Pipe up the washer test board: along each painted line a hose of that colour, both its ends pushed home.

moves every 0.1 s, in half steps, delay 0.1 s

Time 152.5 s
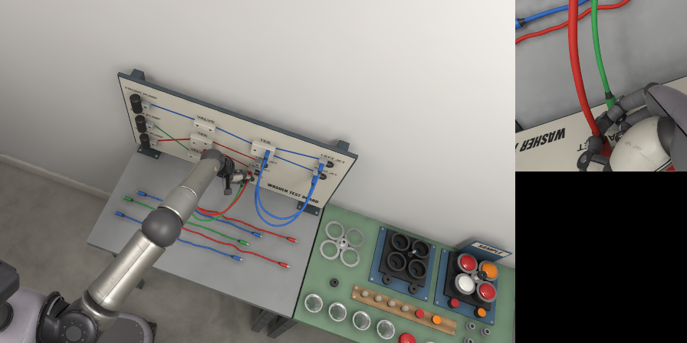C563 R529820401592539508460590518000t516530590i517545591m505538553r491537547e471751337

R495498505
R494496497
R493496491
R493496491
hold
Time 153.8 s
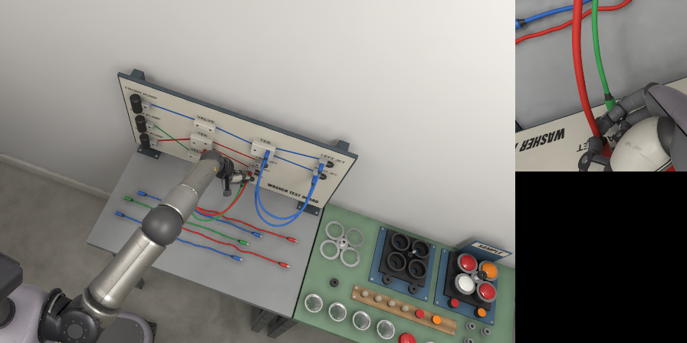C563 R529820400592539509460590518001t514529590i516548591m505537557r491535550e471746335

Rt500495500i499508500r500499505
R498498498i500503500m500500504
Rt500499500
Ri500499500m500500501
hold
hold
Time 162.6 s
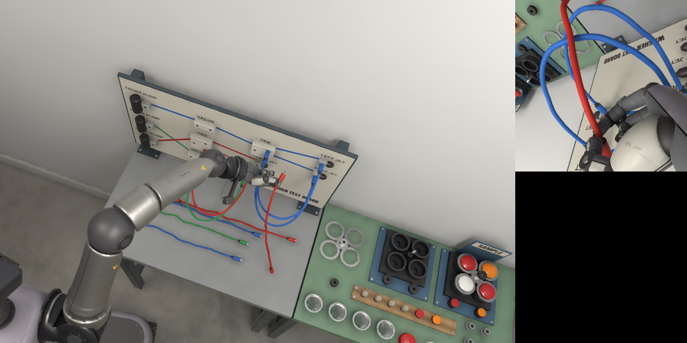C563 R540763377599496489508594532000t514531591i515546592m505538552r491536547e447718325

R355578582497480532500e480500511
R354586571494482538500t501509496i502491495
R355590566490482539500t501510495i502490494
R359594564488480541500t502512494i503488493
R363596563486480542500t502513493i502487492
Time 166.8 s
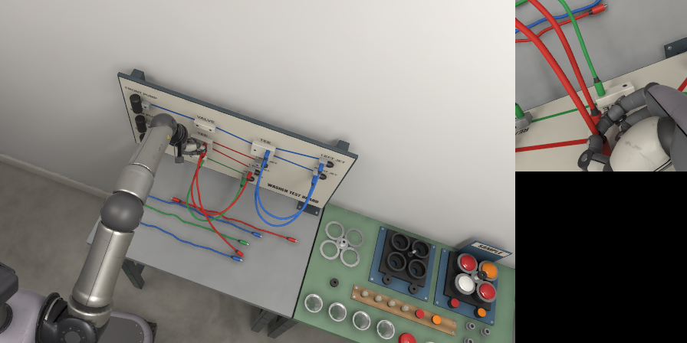C563 R493799413588547510452586517000t516531590i516546591m505538552r491536547e451736341

R494498489
R494498489
hold
Rt501513493i502488492
Rt502514492i503487491
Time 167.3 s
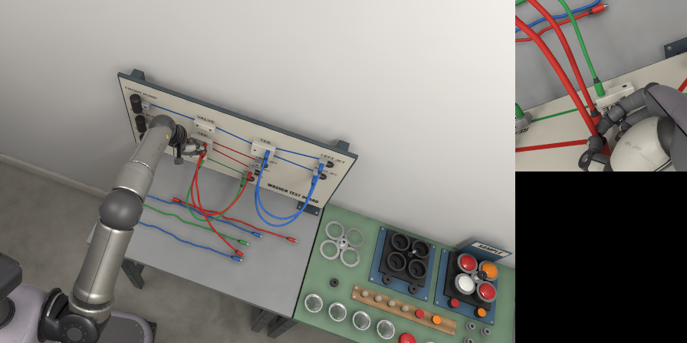C563 R492799413588546510453586518000t515531590i516546592m505538552r491536547e450732339

Rt502515491i503486490
hold
Rt502514492i503486491
Rt501510494i502491493m500500503r500500502
Rt500501498i500501498m500498506r500498505
Rt500495500i499507499m500499506r500499505
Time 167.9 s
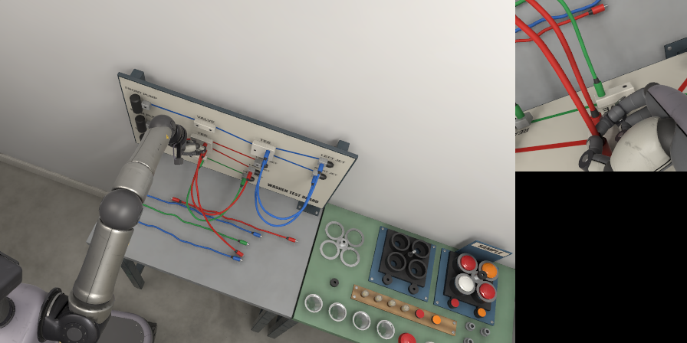C563 R492799413588546510453586518000t515531590i516546592m505537554r491536548e450732339

Rt500494501i499508500m500500505r500499505
Rt501494501i499507501m500500503r500499505
Rt500497500i499503500m500500502
Ri500501500m500500503
hold
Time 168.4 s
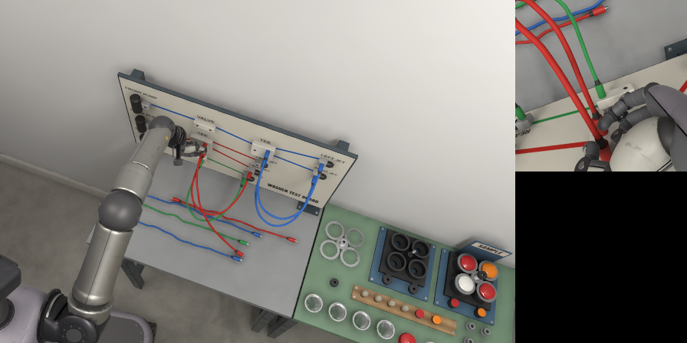C563 R492799412588546510453586518008t515525590i515554592m505536560r492533555e450732338

hold
hold
R488492500t499496500i499504500
R479486503
R471482504t500497500
R471480504i500501500
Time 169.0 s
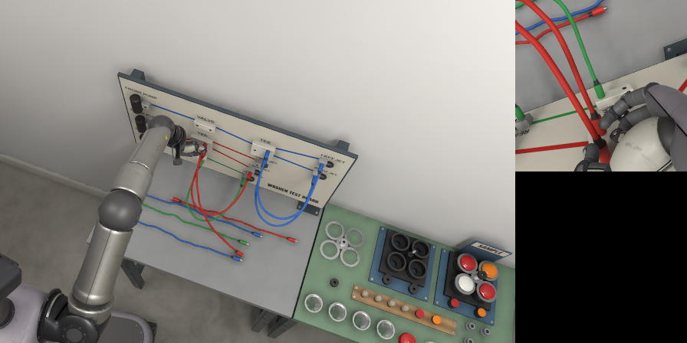C563 R491798413588546510453586518013t514522590i514558592m505537562r492533556e449732339

R477480493504506503500
R487478480505516507500
R506470460512532512500
R526460445518546517500
R550456435525558520500
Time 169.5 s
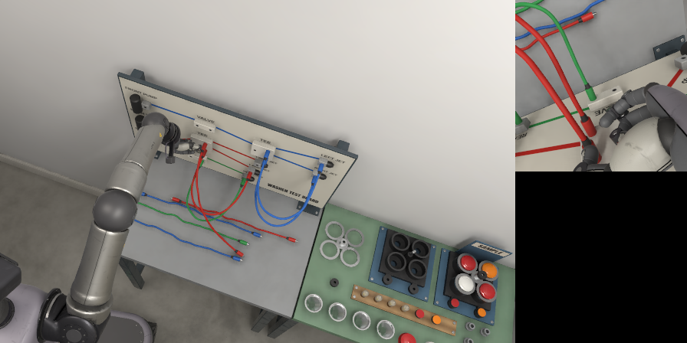C563 R488794410587549504452584526014t514521590i514558592m505537562r492533556e449728335

R571458432527564520500
R581470431529568520500
R585486432532568519500
R579508433534570517500
R573528432534568517500
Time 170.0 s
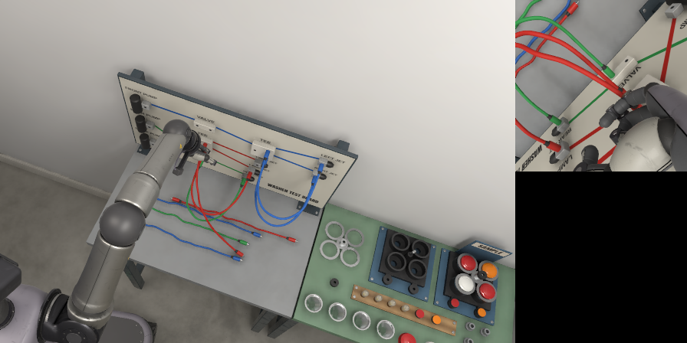C563 R502789396575562479460569560014t514521590i514558592m505537562r492533556e456723326

R563546430534568517500
R555562427536568517500
R550576424536568515500
R544586424536568515500
R540594421538566518500
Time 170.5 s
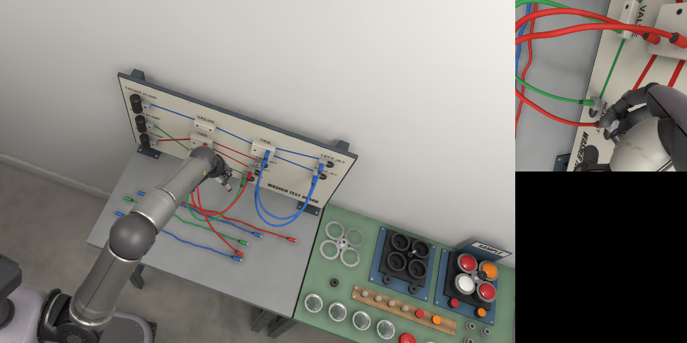C563 R513800382554576465487549586014t514521590i514558592m505537562r492533556e461722320

R538598419538564518500
R539600415540564520500
R539600413540564520500
R537600411541562522500
R535600412543562523500
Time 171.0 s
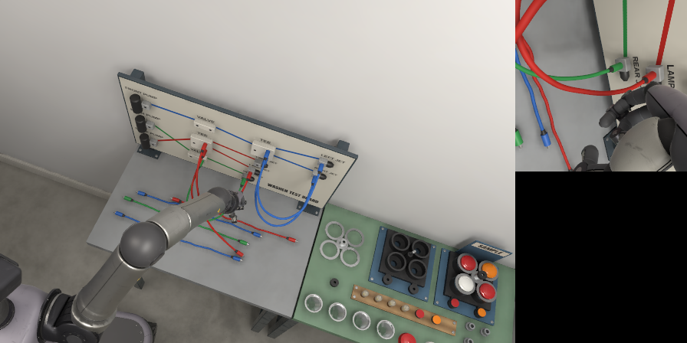C563 R521820367528591469522526594014t514521590i514558592m505537562r492533556e469724316

R531600416545560523500
R528598421543556523500
R520590436540548520500
R511578451536540517500
R500562470528528514500
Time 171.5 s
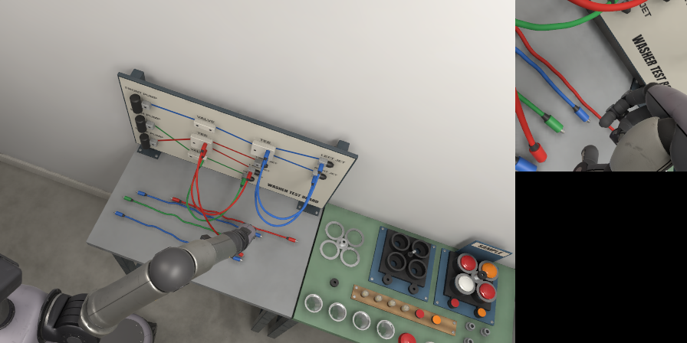C563 R526839353505599490554506584014t514521590i514558592m505537562r492533556e484734303

R496544483519520509500
R495526493511510506500
hold
hold
hold
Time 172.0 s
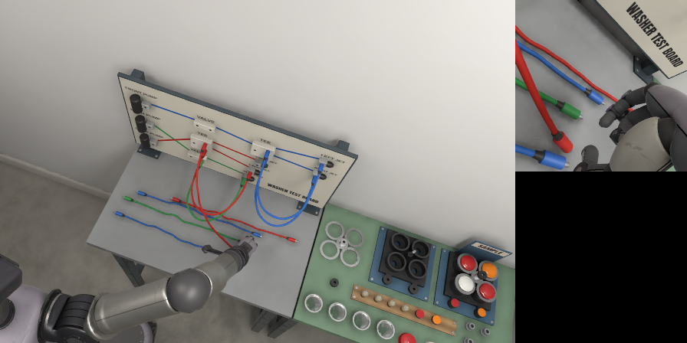C563 R526846350499600500563500578014t514521590i514558592m505537562r492533556e489739298

R498498500
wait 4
R500498502
hold
hold
hold
R495506503500490502500t500504500i500496500
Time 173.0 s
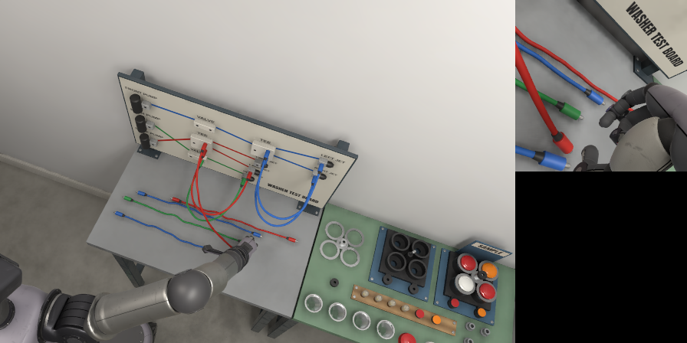C563 R526846350499600501563500578014t514521590i514558592m505537562r492533556e489740298

R493514507499480506500t500502500i500497499r500500499
R489522508498468512500t500503500i500497500r500501500
R486528510498462514500t500502499i500498499r500500499
R482534510500462514500t500506498i501494498m500500498r500500498
R478536509501468510500t500499500i500499500m499500500r500499500
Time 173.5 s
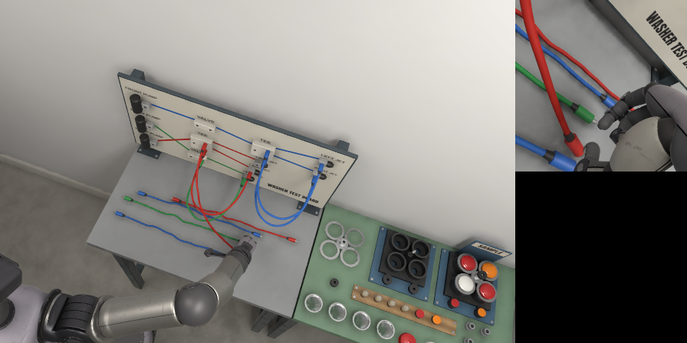C563 R524850351492600499547505588007t514525589i515554591m505537562r492534555e494748290

R479534507501478506500t500502499i500496499m500500499r500500499
R481528505499488504500t500498501i499502501m500500501r500500501
R485518504
R492510503
Ri500501501
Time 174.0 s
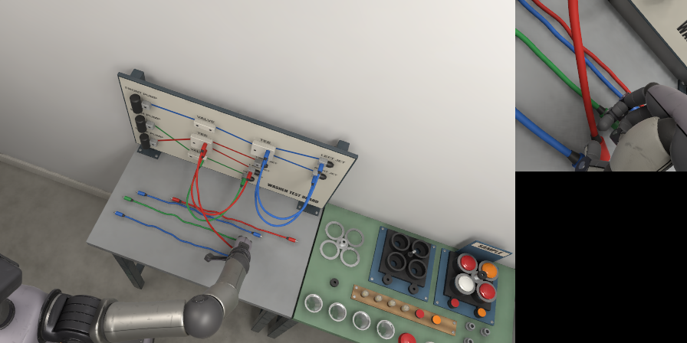C563 R521856352489599498538506592007t514525590i515553591m505537562r492534555e497754288

Rt500503501i500496501
Rt500504500
Rt500504500i501495500
Ri501494499
Ri501494499
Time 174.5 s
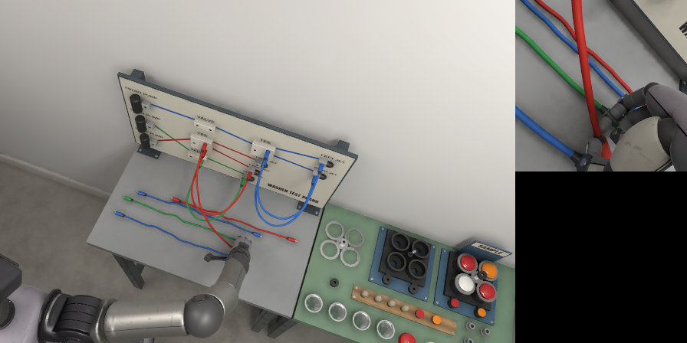C563 R521856353489599498538506592001t514529590i515549592m505537562r492534555e497755288

Rt500502500
Rt500500499i500498499
Rt501506497i501494496m500500498r500500499
Rt501510495i502490494m500500497r500500497
Rt501511495i502490494
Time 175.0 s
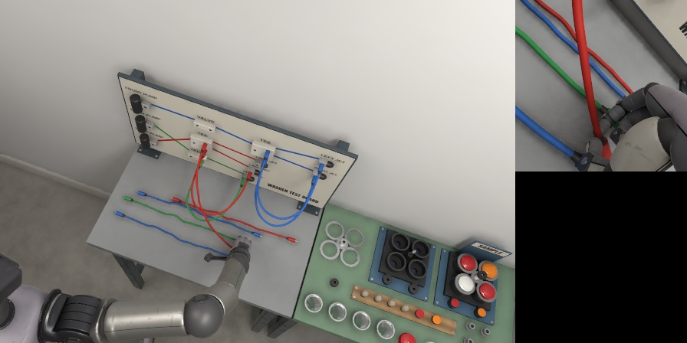C563 R521856353489599498538506592000t515530590i516545591m505537560r491534554e497755288

Rm500500497
Rr500500498
Rm500500497r500500498
Rr500500498
Rm500500497r500500498
hold
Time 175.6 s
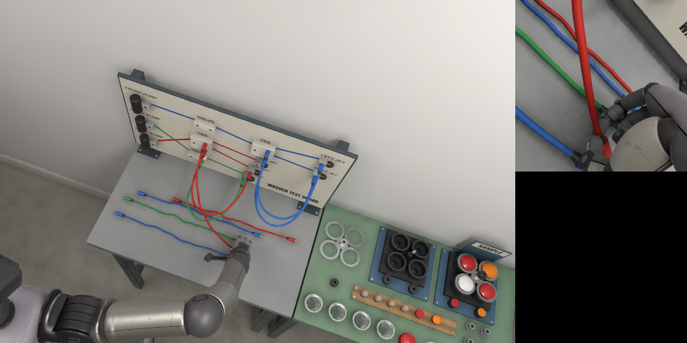C563 R521856353489599498538506592000t515530590i516545591m505537555r492534550e497755288

Rm500500498r500501498
Rt501511494i502488493m500501498
R500494502496496497500t501513493i502487492
R501492506491490495500r500501499
R505490509483480489500
R509490509476468484500r500501499
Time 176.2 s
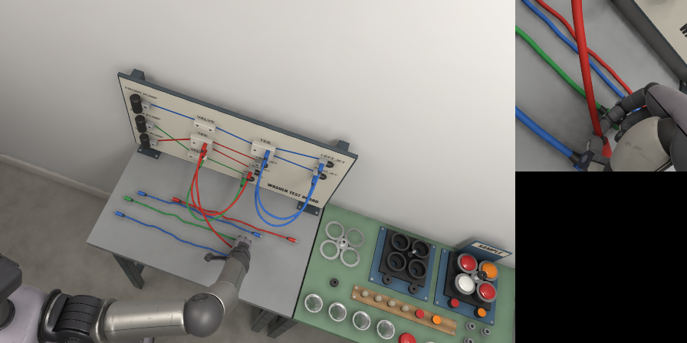C563 R521855353491599495536508593000t515530590i516545591m505538553r491535548e496753290

R513492508469456479500r500501499
R516494504463448474500
R516494500460442472500
R514492498458440472500
R511484496458440470500
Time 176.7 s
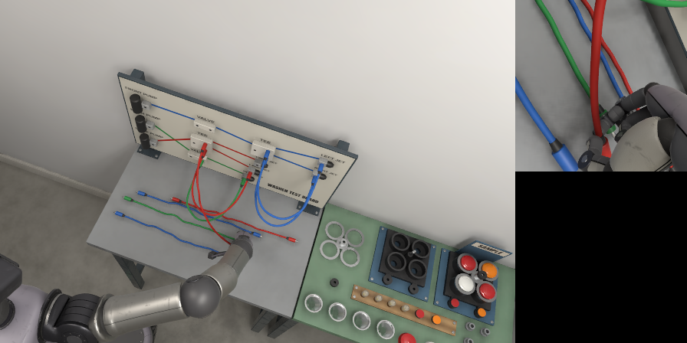C563 R525854353510596474509525596000t515530590i516545591m505538553r491536547e494750301

R507476493458440470500
R503460490458440468500e464458553
R498446490459442466500e452446552
R489424492459444466500
R482404497457444465500
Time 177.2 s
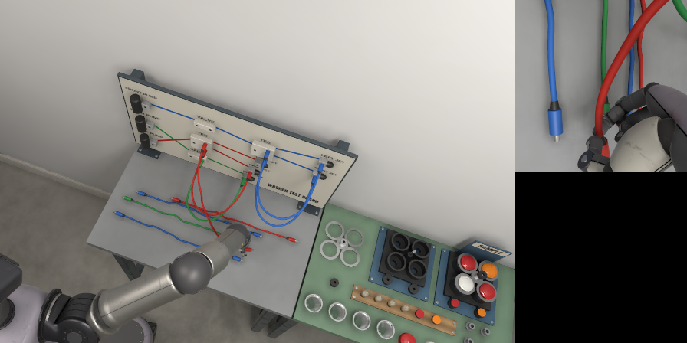C563 R527848351543581460481552583000t515530590i516545591m505538553r491536547e486741312

R476384511457444465500
R474374526459442466500
R476374553460440468500
R482382578464438470500
R490396606466434473500
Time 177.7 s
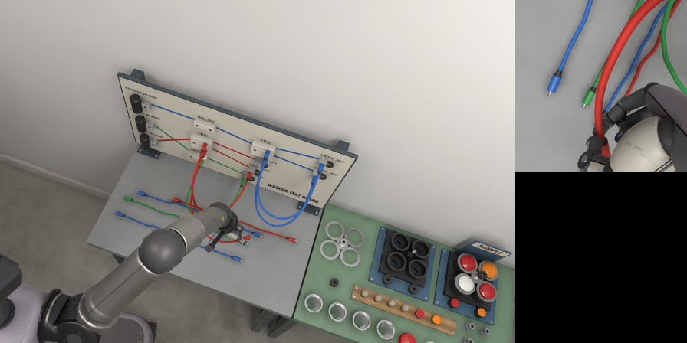C563 R524825356574557464468577555000t515530590i516545591m505538553r491536547e471728318

R498410625470432473500
R506424638474432474500
R512434639479434477500
R520446624483440479500
R525458603487448482500
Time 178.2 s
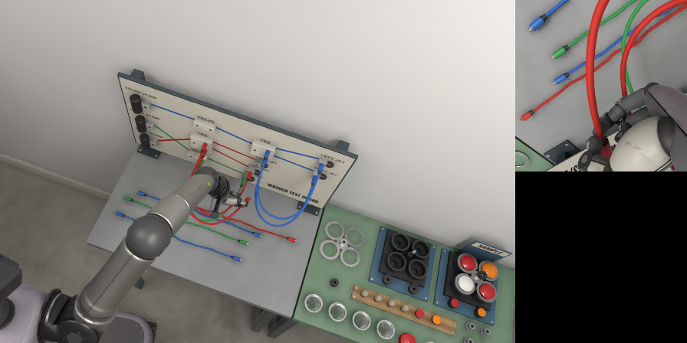C563 R526809381592538492465590524000t515530590i516545591m505538553r491536547e467731326

R526470573490460486500
R522478546494472489500
R513486524
hold
R500496502500496498500
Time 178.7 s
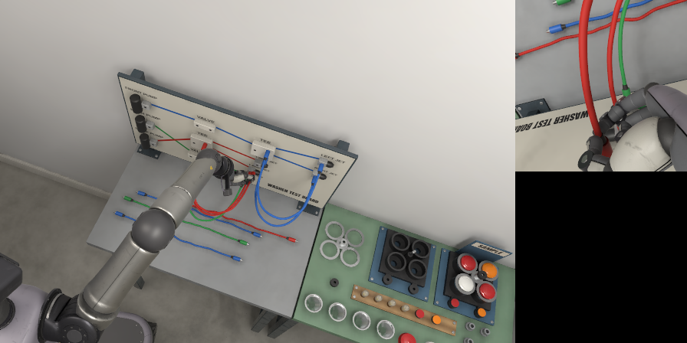C563 R530804394594531512468594511000t515530590i516545591m505538553r491536547e468735329

R498498500
hold
hold
R502500502508500501500
R505500507514498504500
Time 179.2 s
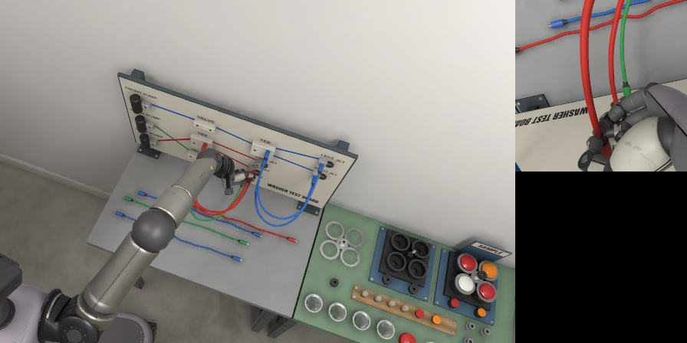C563 R531804394594530513468594511000t515530590i516545591m505538553r491536547e469735329

R506500511
R506500513
R504500513504500501500
R502498514
R500498512
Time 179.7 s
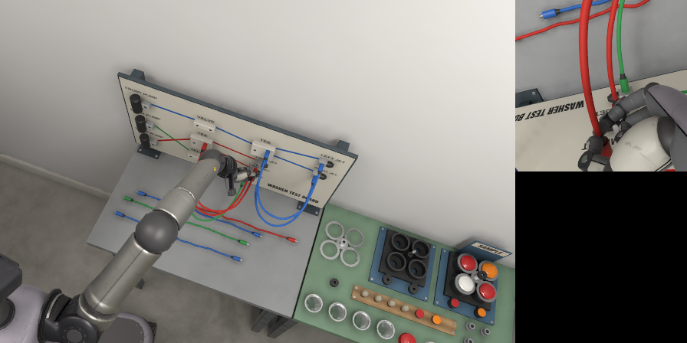C563 R532804397594531515467593516000t515530590i516545591m505538553r491536547e470736329

R498498512
R501498510
R500498512
hold
Ri503487492
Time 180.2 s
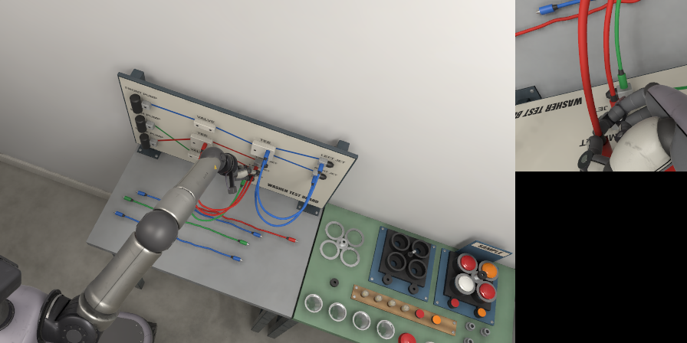C563 R533804398594531515466593516000t515530589i516545591m505538553r491536547e470738330

hold
hold
R500498514
R503498523
R504498531
R505498537
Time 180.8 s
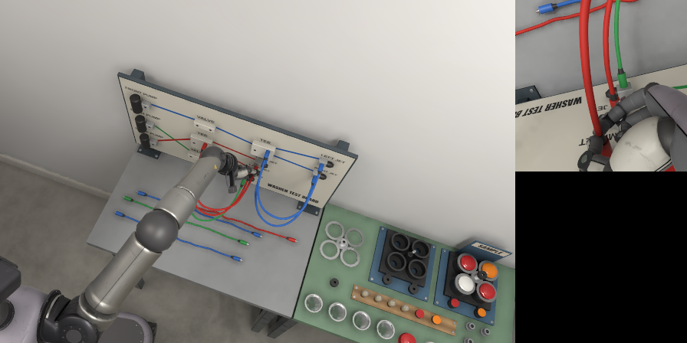C563 R533804399594531515466593516000t515530589i516545591m505538553r491536547e470739331

R503498537
hold
R498498516
R495498503
R493496495
